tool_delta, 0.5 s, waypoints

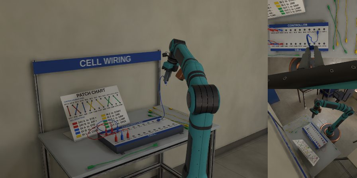R 199 327 1571, -25 93 25, 70 0 72, 11. Camera 694, 0 24 97, 100 2 0

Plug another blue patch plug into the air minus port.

R492347640501525498489
